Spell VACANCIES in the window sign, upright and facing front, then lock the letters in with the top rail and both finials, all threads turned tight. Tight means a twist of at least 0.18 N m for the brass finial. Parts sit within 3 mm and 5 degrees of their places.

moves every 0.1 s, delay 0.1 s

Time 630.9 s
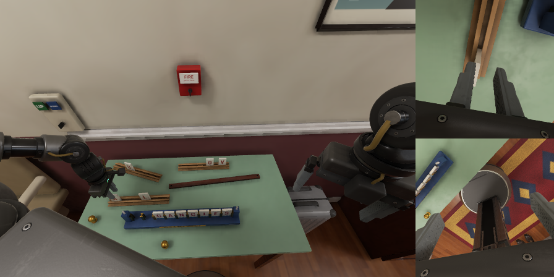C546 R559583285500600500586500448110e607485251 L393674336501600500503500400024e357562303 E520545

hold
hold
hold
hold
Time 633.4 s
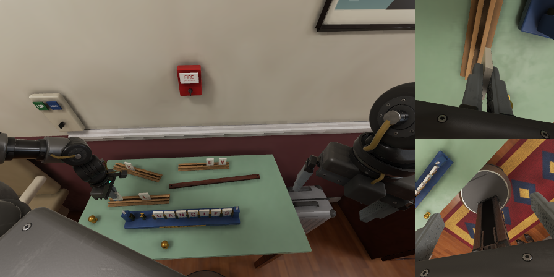C546 R559583285500600500586500448110e607485251 L398674333500600500503500400007e358563305 E520545

L552488475
L553489474
L552488474
L551488474e543509545
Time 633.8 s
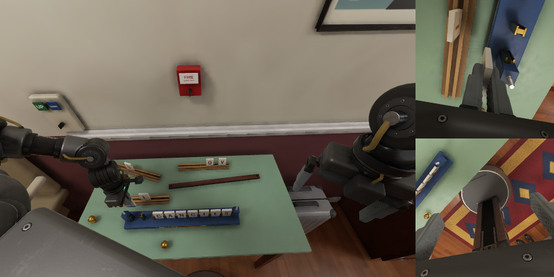C546 R559583285500600500586500448110e607486251 L418669322500600500502500400007e364565313 E520545

L542494478e543508541
L532501483e539509533
L518506490e527508520
L506507495e514506509
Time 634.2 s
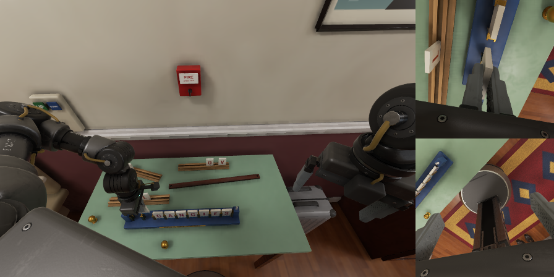C546 R559583285500600500586500448110e607485251 L434667315500600500502500400007e379568327 E520545

L499505498e505502503
Le504499503
hold
hold
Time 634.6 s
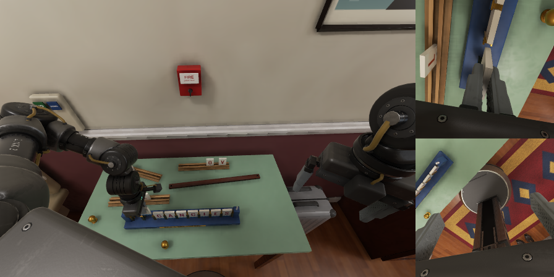C546 R559583285500600500586500448110e607485251 L435668314500600500502500400007e382570328 E520545

hold
hold
L500503499
L500504499
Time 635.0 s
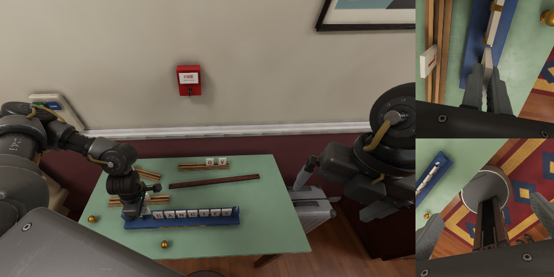C546 R559583285500600500586500448110e607485251 L434668314500600500502500400007e381570328 E520545

L500505499
L500505499
L500506498
L500506498
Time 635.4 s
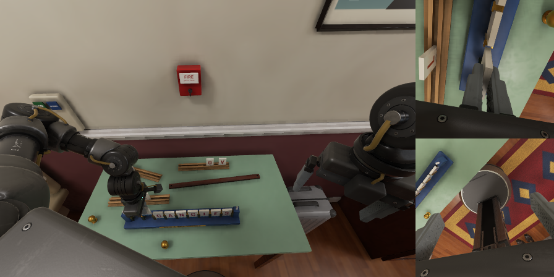C546 R559583285500600500586500448110e607485251 L435670315500600500502500400007e382571329 E520545

hold
L500502499
hold
hold
L500509499
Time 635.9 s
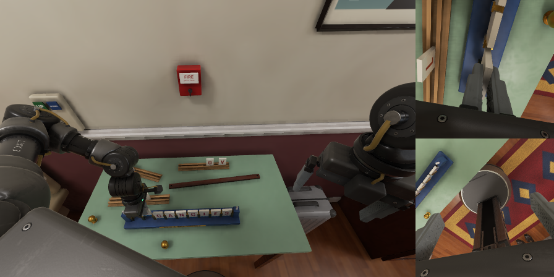C546 R559583285500600500586500448110e607485251 L435671315500600500502500400007e382572328 E520545

L499517499
L499522498
L500520499
L500517498
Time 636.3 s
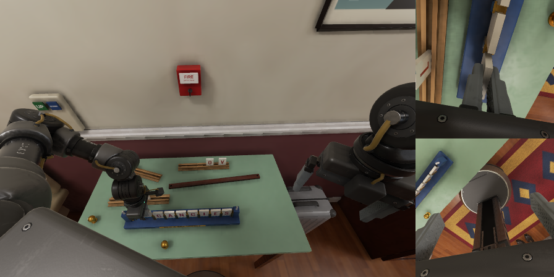C546 R559583285500600500586500448110e607485251 L435676315500600500502500400007e382575328 E520545

L499511498501500500517
L499506499
hold
hold
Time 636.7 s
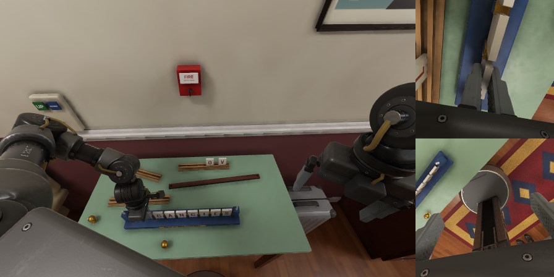C546 R559583285500600500586500448110e607485251 L435681315500600500502500400017e383578327 E520545

hold
hold
hold
L500501498
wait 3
L500487499
L502473501
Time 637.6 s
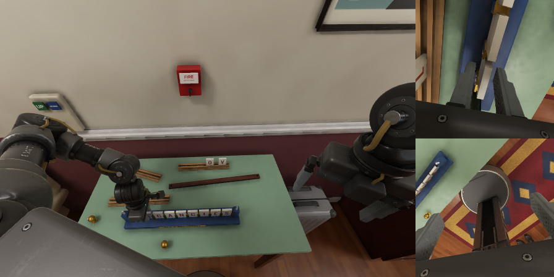C546 R559583285500600500586500448110e607485251 L435681314500600500503500400024e383578327 E520545

L511465510e513474517
L523469519e526477524
L535481529e539486528
L542494534e545493528
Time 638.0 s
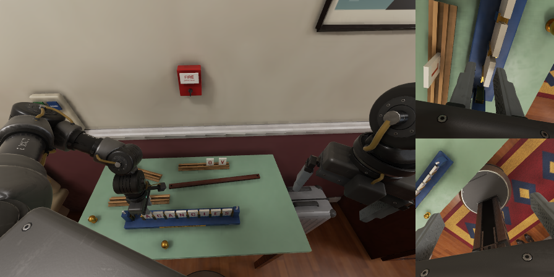C546 R559583285500600500586500448110e607485251 L439669319500600501502501400024e386570332 E520545

L544503538
L542505536
L528503523
hold
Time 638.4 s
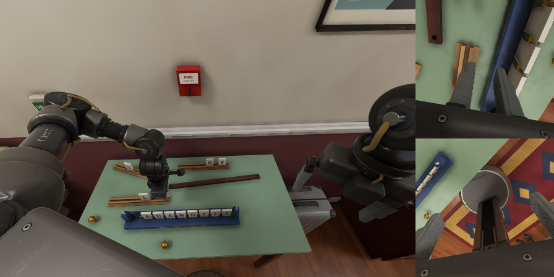C546 R559583285500600500586500448110e607486251 L455669332500600500502500400024e402569340 E520545

L500500499
L498501498500500499500
hold
hold
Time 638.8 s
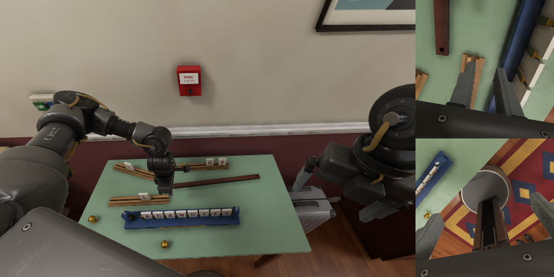C546 R559583285500600500586500448110e607486251 L459669335500600500502500400024e405569341 E520545

hold
hold
hold
R498502498 L499500498
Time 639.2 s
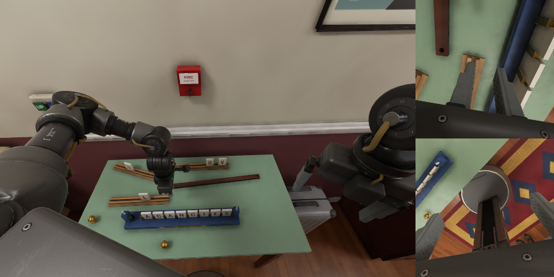C546 R559583285500600500586500448110e607486251 L458669335501600500502500400024e404569341 E520545

R498505498e501510506 Le505501503
R499509498e501514505 Le505502503
R499513498e501518505 L500500499e504504503
R499515498e501519506 Le503505503
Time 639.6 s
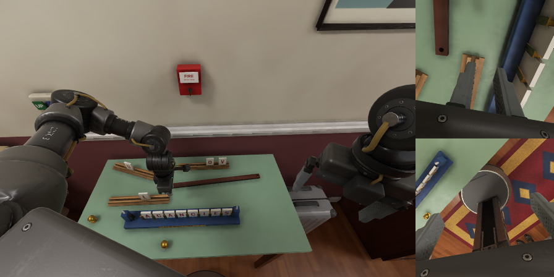C546 R559583285500600500586500448110e607486251 L459667335501600500502500400024e405568341 E520545

R499518498e501522506 Le503506503
R499520498e501524506 Le503507503
R499521498e501526506 Le503508502
R499522498e501527507 Le503508502
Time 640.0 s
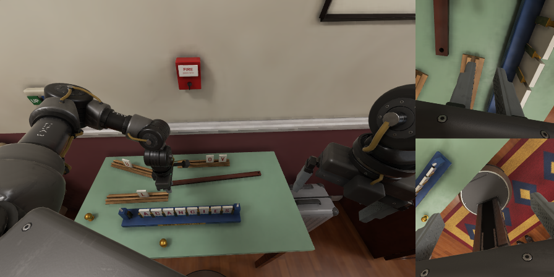C546 R559583285500600500586500448110e607486251 L459660335501600500502500400024e404563342 E520545

R499523499e501527507 Le503508502
R499524499e501528507 Le502508502
R499523498e501528506 Le502508501
R498521498e501527505 Le503508501
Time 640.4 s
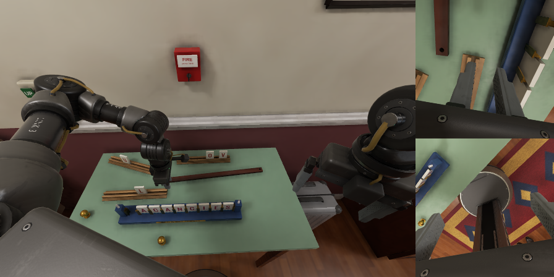C546 R559584285500600500586500448110e607486252 L459652335501600500502500400024e403558342 E520545

R498520498e501525504 Le503508501
R499517498e500522505 Le503507501
R499515498e501519506 Le503506501
R499511498e501515506 L500501498e504505501
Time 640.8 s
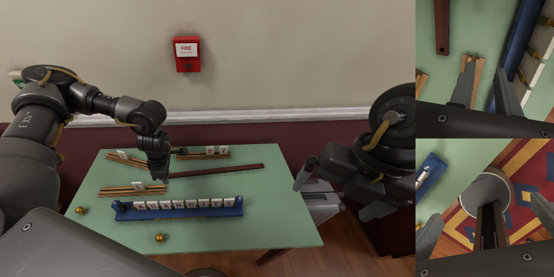C546 R559583285500600500586500448110e607486251 L459643335501600500502500400024e402551342 E520545

R499508498e501512506 Le504505502
R499504498
hold
hold
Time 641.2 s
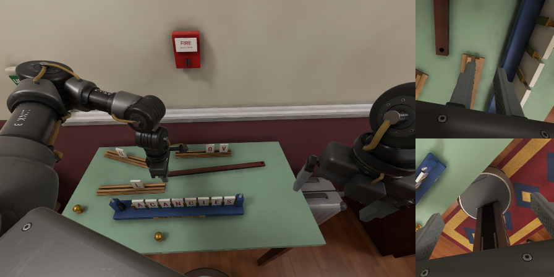C546 R559583285500600500586500448110e607486251 L459640335501600500502500400024e402550341 E520545

L506502504e513498504
Re501505506 L514503511e522492508
L525503521e531493511
L534503528e540497512
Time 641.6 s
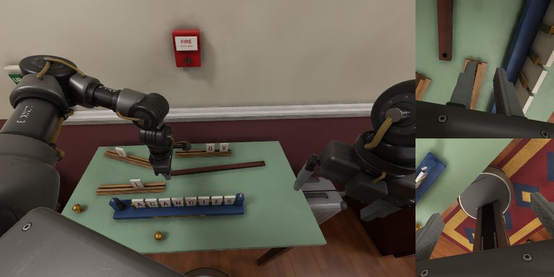C546 R559582285500600500586500448110e608486251 L462640338500600500502500400024e405548343 E520545

L539506532
L540505534
L542503535
L541504535
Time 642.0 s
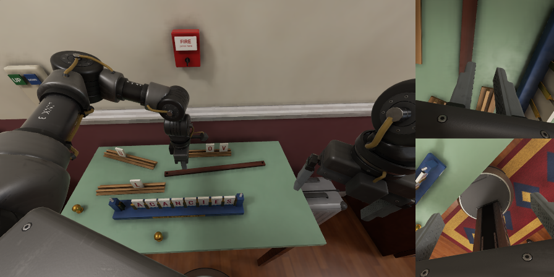C546 R559582285500600500586500448110e607485250 L477641351500600499502499400024e419546346 E520545

L542505535
L542505535
L542505535e560505500
L541504535501500500500e563506497
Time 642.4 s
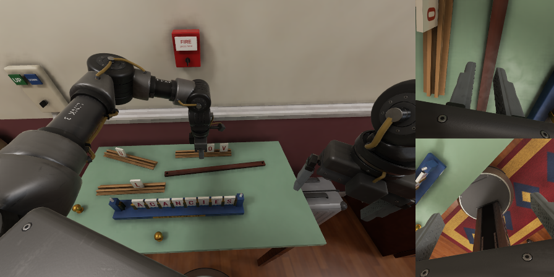C546 R559582285500600500586500448110e607485251 L494643365500600499502499400024e437549348 E520545

L541504535
L539506532
L535506529500500501500
L530505524e579523472
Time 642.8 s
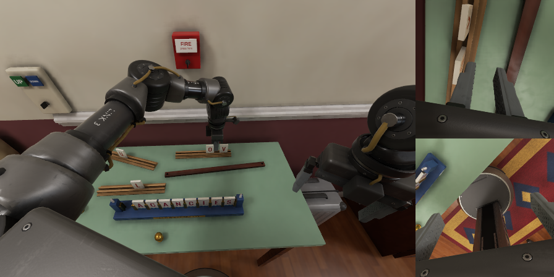C546 R559584285500600500586500448110e607486252 L511646379500600499502499400024e459552346 E520545

L521503515e563520473
L512500508e544517479
L503498501e528515485
Le517513491
